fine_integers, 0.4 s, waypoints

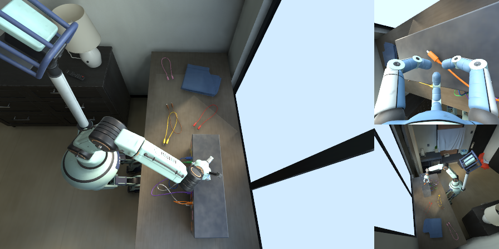R 558 -214 271, 47 33 -82, -67 -48 -57, 23, tips 0 -19 133, 17 10 133, -17 10 133. Base. Camera 369 -411 1208, 13 43 -89, 98 -20 5
55838,-21389,27110,-22894,11794,-3739,2318,0,-1926,13290,1741,1015,13290,-1685,954,13255,0,0,0

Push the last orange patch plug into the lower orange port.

57210,-20348,24875,-22939,11688,-3706,2310,0,-1897,13281,1701,1056,13265,-1659,946,13240,-4,0,-1
